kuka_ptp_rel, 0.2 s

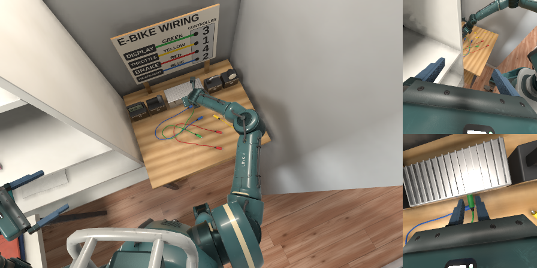R joints 84 35 -121 63 85 -35 -141, 639 -300 870, 43 0 -90, 0 -100 -1, 25. L joints 33 50 17 133 -71 97 -14, 336 212 1252, 34 -75 -56, -94 -33 -13, 110. Torso joints 481. Base. Camera 159 -172 1836, 29 -10 -95, -37 -93 -1

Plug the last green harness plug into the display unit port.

R: PTP_REL {A1 0.07, A2 0.05, A3 0.07, A4 -0.03, A5 0.11, A6 -0.10, A7 -0.18}
R: GRIP(32.3)
L: PTP_REL {A1 -0.04, A2 -0.01, A3 0.07, A4 0.00, A5 0.02, A6 0.02, A7 -0.02}
